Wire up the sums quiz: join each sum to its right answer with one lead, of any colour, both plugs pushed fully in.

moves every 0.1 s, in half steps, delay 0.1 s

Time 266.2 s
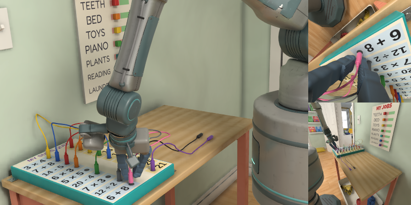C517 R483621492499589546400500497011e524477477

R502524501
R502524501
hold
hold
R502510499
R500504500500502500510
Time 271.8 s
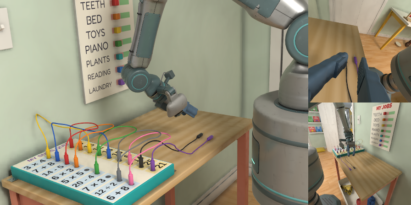C517 R534607573569559542557491418028e523480534

R523542539514464484500
R520544536515466486500
R519542530513470488500
R517540524512474491500
R516536521509482494500
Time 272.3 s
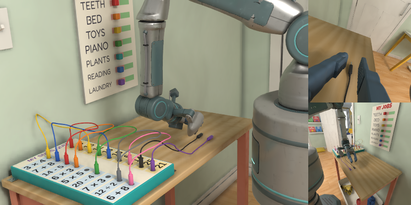C517 R540619583560543567577490437028e514496535

R512530515
R506516509502496499500
R502504501
hold
hold
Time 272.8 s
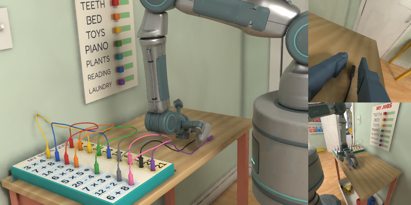C517 R542625586555539574582490444028e511505537

hold
hold
R501498498
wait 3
R502502501500498500490
R503508503500494500500
R504514505
R504518505
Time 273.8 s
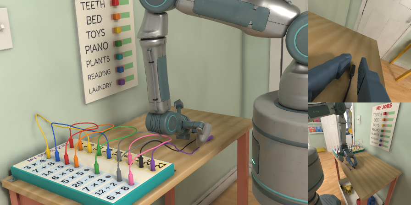C517 R542626586554539575583490445018e511506537

R503518503
R502514501
hold
hold
R502500499500500500482
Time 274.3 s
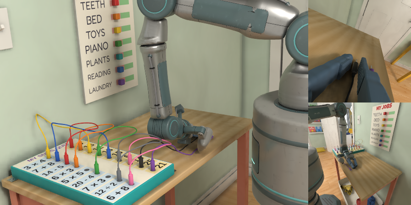C517 R542630587553539575584490446018e510510538

hold
hold
hold
hold
hold
R497480490497506503500
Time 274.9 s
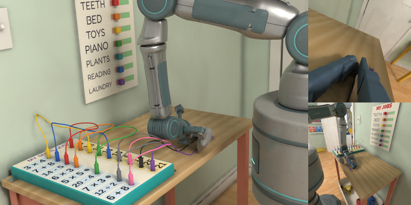C517 R542630587553538575584490446010e510510538

R491462484493514506500
R486450479490524509500
R488452478488534509500
R488452478489538511500
R488454478489538513500
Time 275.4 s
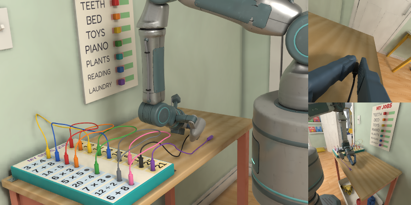C517 R540622584562546564575491434010e514498537

R487454476489538513500
R485454477489538513500
R485452477492536515500
R485452477492536515500
R485454477494538514500
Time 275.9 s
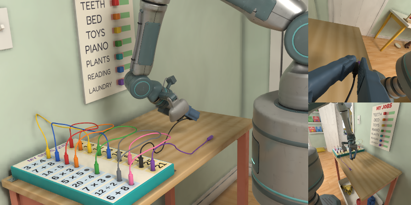C517 R536610578572559537551491414010e523484540

R485454477494538516500
R485454475494536516500
R481454474496536516500
R478458471496538516500
R475460469498538517500
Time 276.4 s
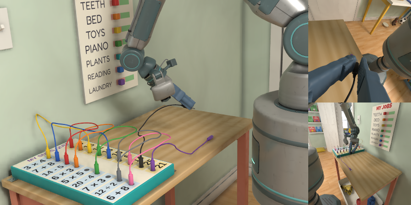C517 R531599573570570510522492403010e532473541

R473462468498536517500
R468464465500536516500
R465470464501538518500
R463474462503538518500
R463476462503538518500
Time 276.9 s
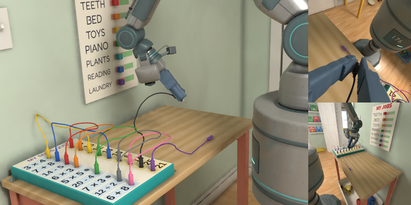C517 R523590564558580488490492401010e540465541

R458480460504536515500
R458484460504536515500
R456488460507536517500
R456488460507538517500
R454490461509538516500
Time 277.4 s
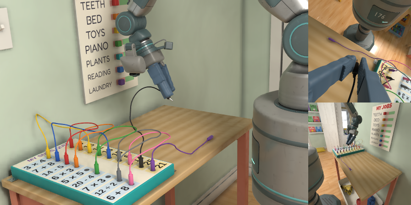C517 R512586555540588475459493409010e544460537

R452492461510536514500
R452492461510536514500
R452494461510536514500
R455496463512536513500
R453496463514536513500
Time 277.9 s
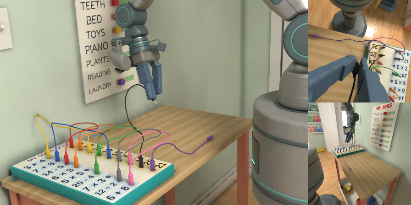C517 R500585545520594474433494426010e547455532

R451496466514538513500
R451498466513538511500
R453500465515536510500
R454502467517534508500
R454502469515534508500
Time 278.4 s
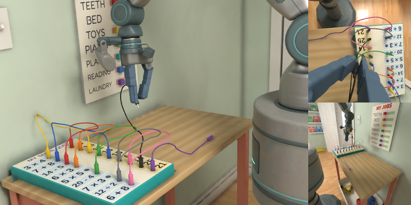C517 R487585536503598482413494451010e548453524

R457504472514534506500
R460504474514532505500
R462504475514530505500
R465506476513528503500
R467506478513528503500
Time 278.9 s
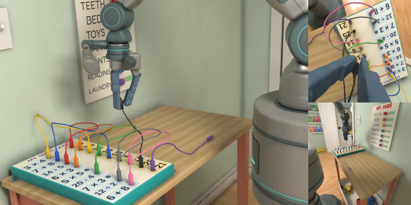C517 R476586529495600496403494478010e545453517

R467504478513528503500
R467504478513528501500
R467504478513528501500
R465506478515528500500
R465506478514530498500
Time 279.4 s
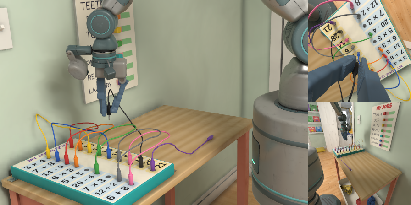C517 R466588523495599509400495502010e539457510

R463510477516534498500
R460514476515536496500
R462518475517536495500
R465522476517536495500
R469530479515536494500
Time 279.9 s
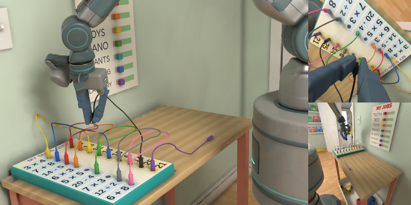C517 R456592517503597523405495530010e528467503

R475538484514536492500
R483552490514536492500
R490562492514534492500
R495570495509522494500
R497568497503510497500
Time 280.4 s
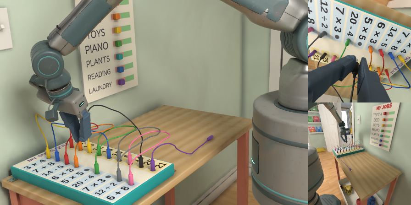C517 R450604513519593533419495558010e514486497

R499556498
R500538500501502502500
R501518502
R502506501
hold
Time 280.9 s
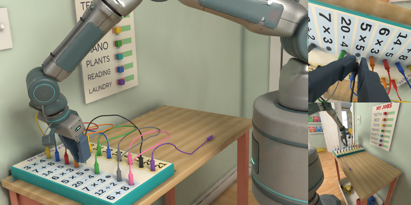C517 R449617512522592534422495563010e509496496

hold
hold
hold
R502496501
R503496503
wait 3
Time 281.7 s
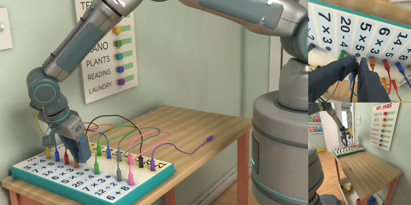C517 R449617513522592534422495562010e509496497

R502508501498500499500
R502518501497500497500
R501520502
R500514500
R502510499
R502510501
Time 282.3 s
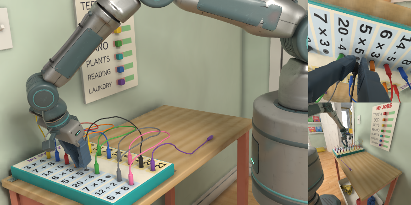C517 R449621513523592533422498563010e508500497

R502508501
hold
hold
R501506502
R501512502
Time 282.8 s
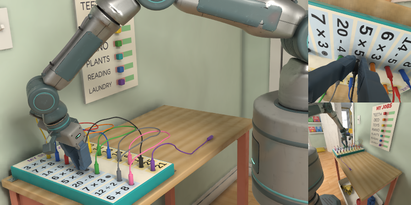C517 R449622513523592533422497563010e507501497

hold
hold
R501502502
R501498502499500502510
R501498502499500502507
hold
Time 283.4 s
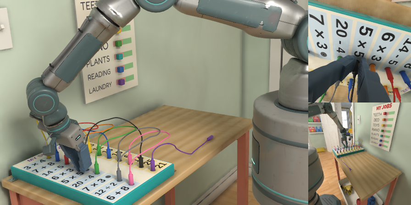C517 R449623513524592532422498563010e507502497

hold
R505496503500500500500
R514486515502500493500
R522480527507500488500
R521484525
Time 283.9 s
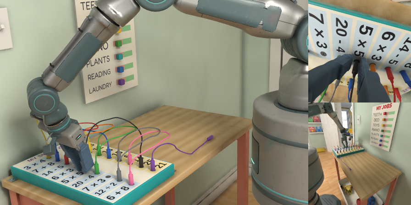C517 R450623514525591533422499563017e507501497

R514490515
R510494506
hold
hold
R501498502500500500483
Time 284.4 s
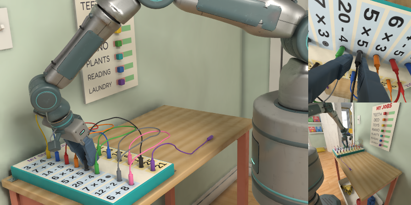C517 R453621517528589535422500563017e507500499

hold
hold
hold
R502498501
R502506501
R502514501
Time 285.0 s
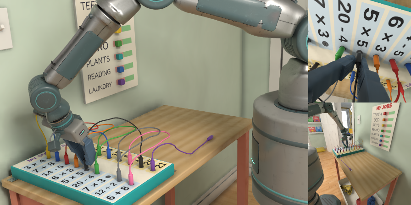C517 R453621517528589535422500563011e507500499

R502522501
R502526501
R502524501
hold
hold
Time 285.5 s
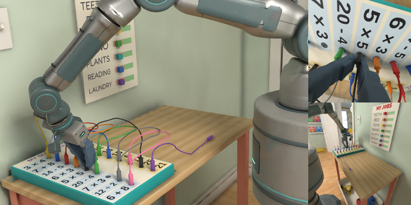C517 R453622517528589535422500563011e507502499

R501510502
R501504502500500500510
R501502502500500500507
hold
hold
R504490501
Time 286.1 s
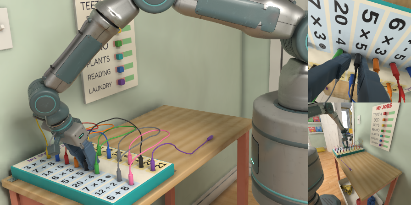C517 R452623517529589535422501563018e507503499

R500470500501498502500
R496446501499496502500
R496428499493484506500
R496424499489474507500
R498428499486466510500
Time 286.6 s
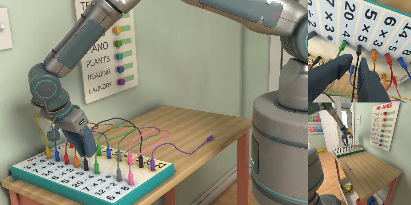C517 R451612517523591534417500556018e510495499

R500438500484464511500
R505444505484464509500
R513446509483464507510
R521450515481464507500
R530456519481464507500
